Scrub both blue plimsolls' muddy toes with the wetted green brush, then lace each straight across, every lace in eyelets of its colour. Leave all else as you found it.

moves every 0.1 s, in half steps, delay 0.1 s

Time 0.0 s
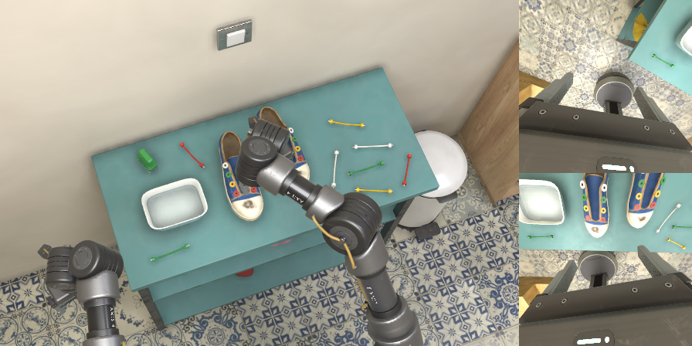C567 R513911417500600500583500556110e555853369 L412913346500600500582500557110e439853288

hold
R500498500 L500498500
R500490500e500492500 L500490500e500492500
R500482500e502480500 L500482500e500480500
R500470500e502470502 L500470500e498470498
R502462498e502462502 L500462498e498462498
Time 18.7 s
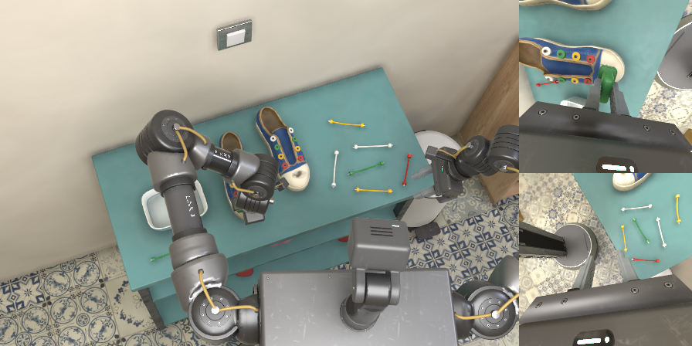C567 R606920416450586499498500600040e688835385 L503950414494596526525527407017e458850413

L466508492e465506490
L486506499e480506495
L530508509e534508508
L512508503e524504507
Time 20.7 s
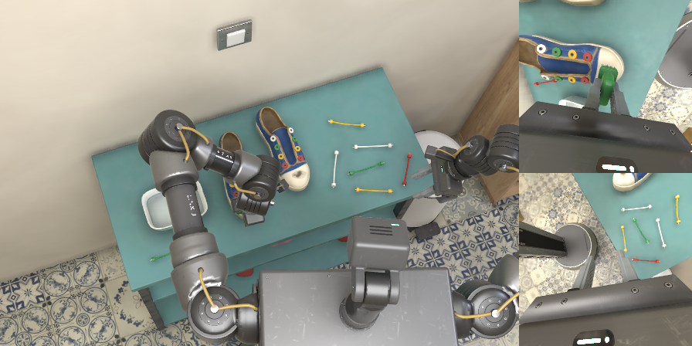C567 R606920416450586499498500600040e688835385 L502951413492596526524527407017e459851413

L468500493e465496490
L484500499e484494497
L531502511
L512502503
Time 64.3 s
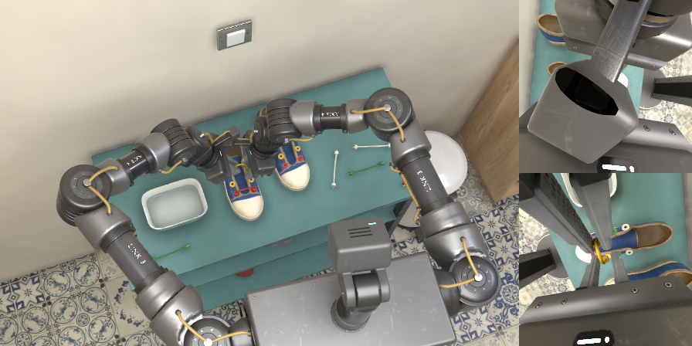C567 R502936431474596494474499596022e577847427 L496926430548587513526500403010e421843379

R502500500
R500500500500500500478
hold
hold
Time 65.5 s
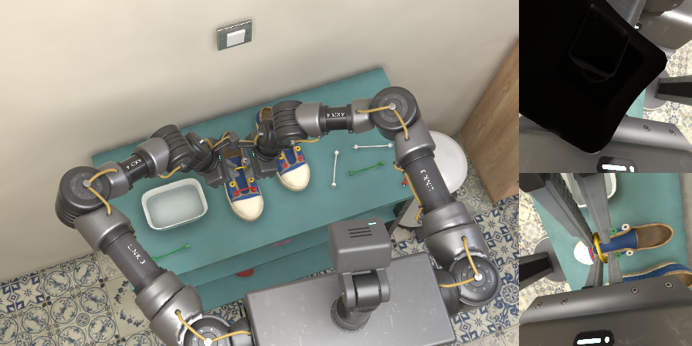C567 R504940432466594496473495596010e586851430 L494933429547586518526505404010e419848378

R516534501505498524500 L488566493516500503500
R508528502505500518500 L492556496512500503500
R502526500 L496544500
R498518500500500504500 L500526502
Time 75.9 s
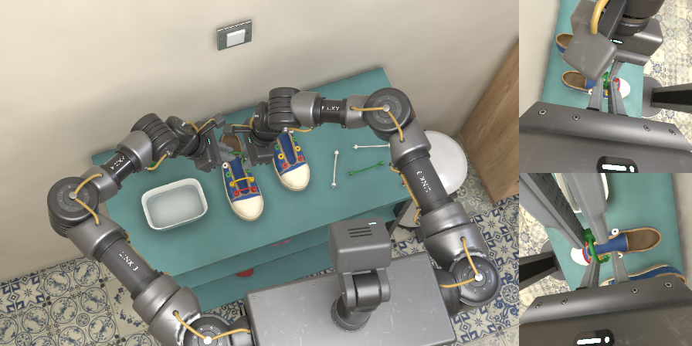C567 R501935438470595490473502596022e578847427 L493918435559579517527500404010e416848374

hold
hold
hold
hold
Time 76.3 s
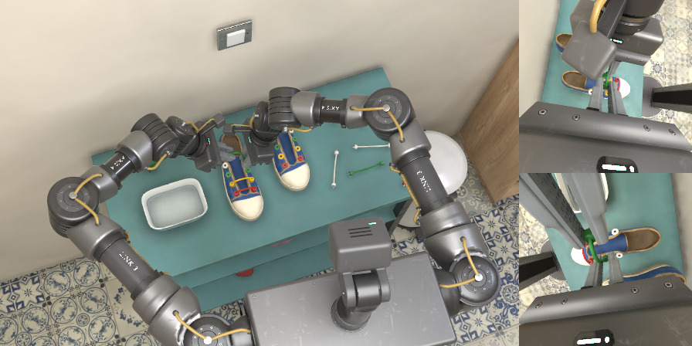C567 R501935438471595490473502596011e578847427 L493918435559579517527500404010e416848374

hold
R500498500 L500502500500500498500
R500486500498500508500 L500520500502500494500
R500472500499500514500 L500540500502500490500
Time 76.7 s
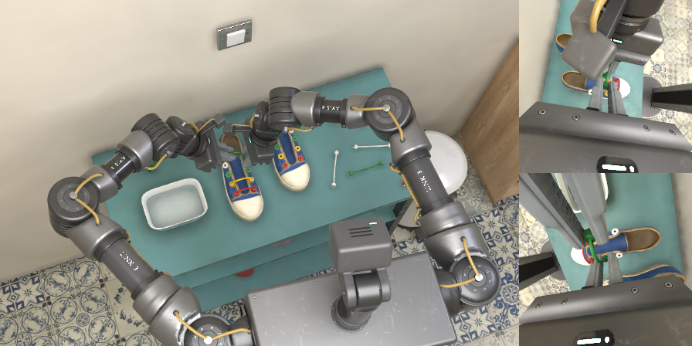C567 R501935438470595490473502596010e578847427 L493918435559579517527500404010e416848374

R500460500497500522500 L500554498503500488500e490542492
R500454500495500524500 L502554498503500488500
R500458500495500522500 L500552498503500488500
R500466500497500516500 L500546500504500490510
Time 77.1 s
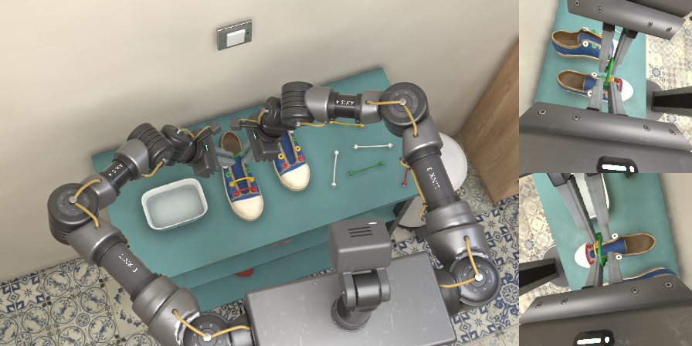C567 R501928438459590488473501596010e587846430 L493927435565574518526500404010e414855373

R500482500498500510500 L498528500502500494500
L498512500
hold
hold
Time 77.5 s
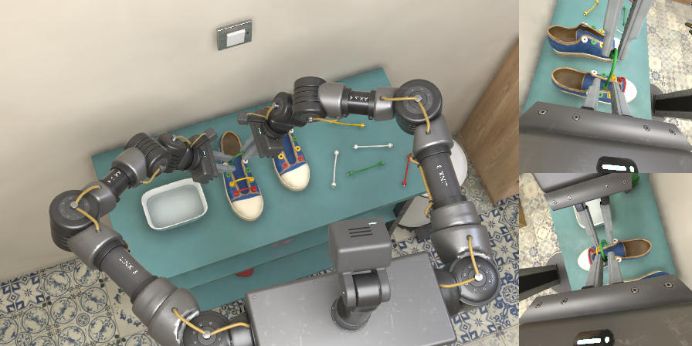C567 R501924438452587487473500596010e593846432 L492934435568571518526500404020e414861372

L498500498498500508500
L496502498495500518503
L494502498493500526500
L492502498491500532500
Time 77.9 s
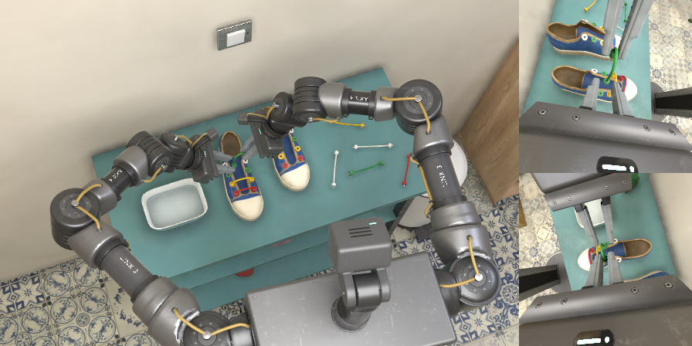C567 R501924438452587487473500596010e593846432 L492934435565574518526500404023e415859373

L490504496492500536500
L488504497490500537504
L488502497490500537500
L488502497490500535500
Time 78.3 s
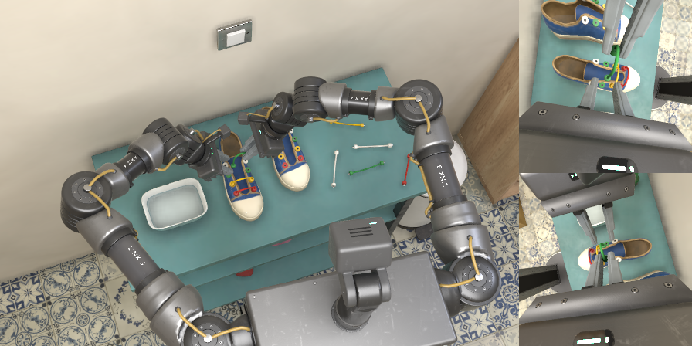C567 R501924438452587487473500596010e593846432 L490935435547588513526500404027e422852380

L490500496493500528500e548464532
L492502496495500522500
hold
L498500500498500506500
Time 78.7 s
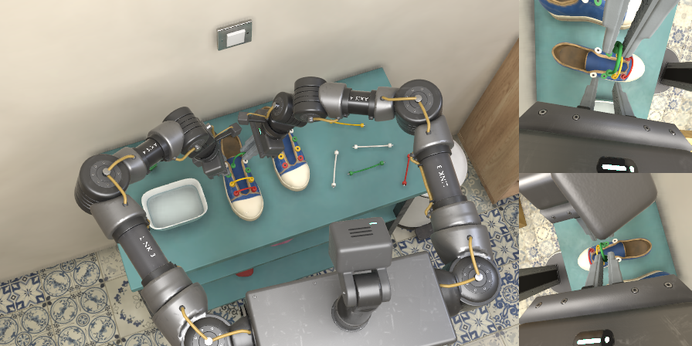C567 R501924438452587487473500596010e593846432 L488935434529595508526500404027e430845386

hold
hold
hold
L514498501500500502497
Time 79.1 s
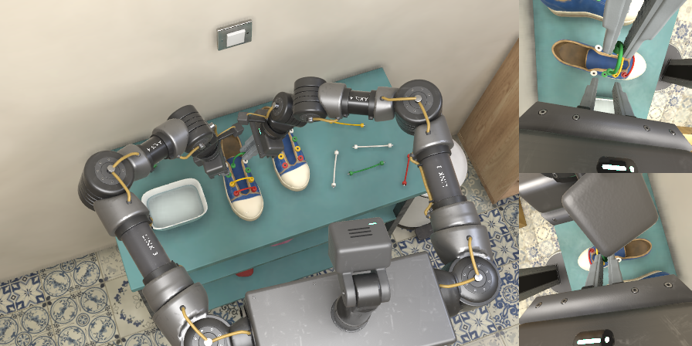C567 R501924438452587487473500596010e593846432 L488935434526596507526500404027e431844387

L526498503500500504495
L534498504500500506500
L530500505
L518500503500500504500
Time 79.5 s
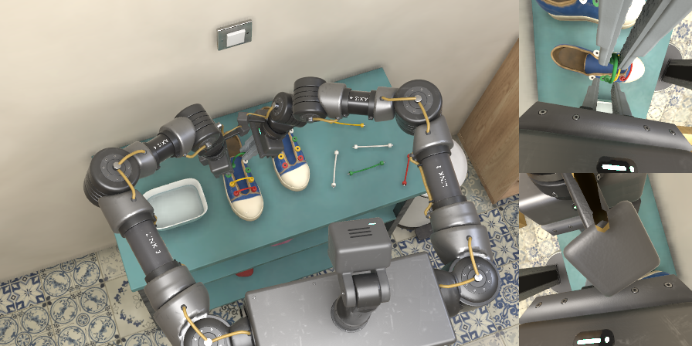C567 R501924438452587487473500596010e593846432 L492935435524597507526501404022e435844389

hold
L500500498
hold
L500500500500500500478
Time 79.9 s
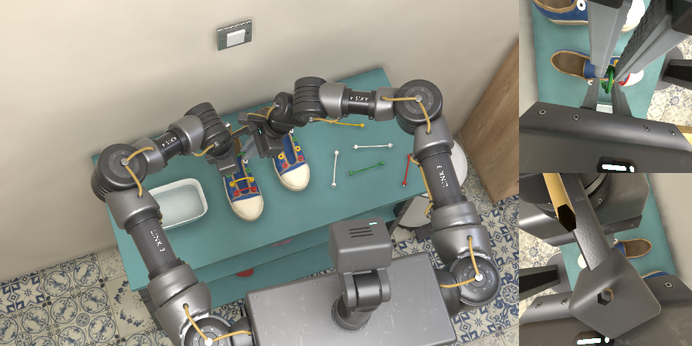C567 R501924438452587487473500596010e593846432 L494935435522597507526501404022e437844390

hold
hold
hold
R502508500500500502500 L498502498502500496500
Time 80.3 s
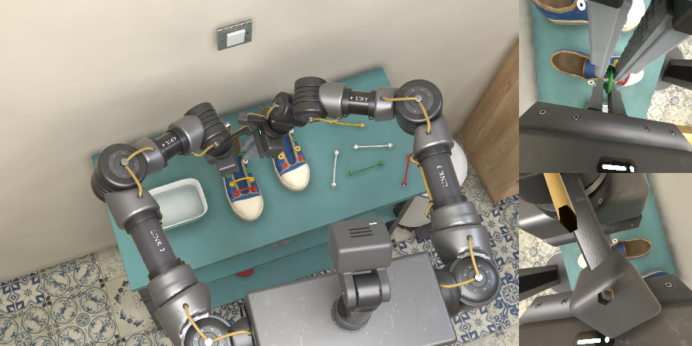C567 R501924438452587487473500596010e593846432 L494935435522597507526501404010e437844390

R506524500500500508500 L496508496508502490500
R510540502501500512500 L490516494513502481500
R514552501503498516500 L488522495517504475500
R514556503503498518500e544554504 L486524495519502471500
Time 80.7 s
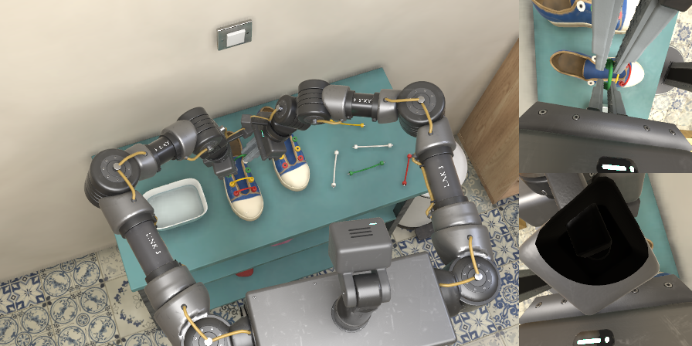C567 R502929438447584487473498596010e598853433 L493937434530595512526504403009e429849385

R516560501503500520500e544558504 L484522495521502471500
R514556503503500518500 L484522495521502473500
R512552501503500514500 L486522495519502475500
R504538502500500510500 L492522496515502481500
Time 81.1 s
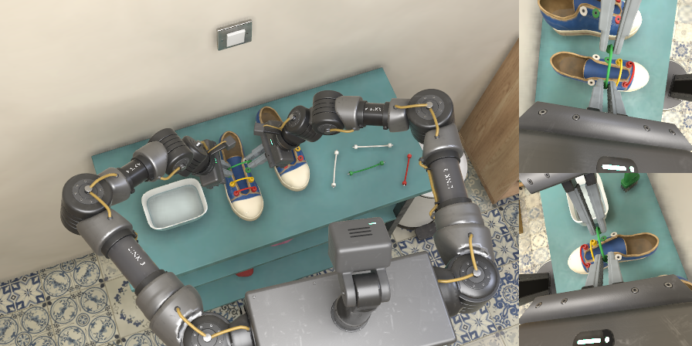C567 R505939438439578488473494596010e604861433 L490941434545586522525512404009e419856377

R500532500500500506500 L498524500509502488500
R498522500 L504520502e500514498
R498512500
L502502502
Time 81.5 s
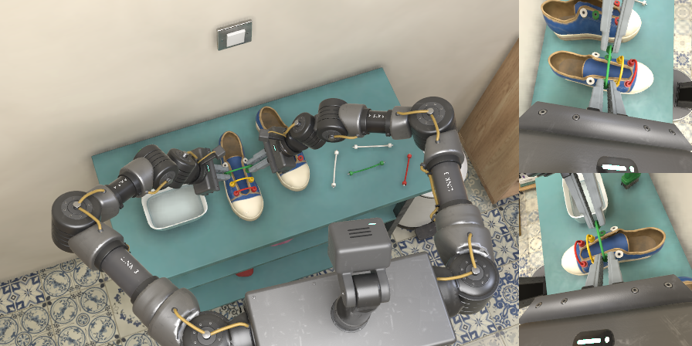C567 R505945439435575488473492596010e606868432 L489945433553580528526516405009e415863372

hold
hold
hold
hold
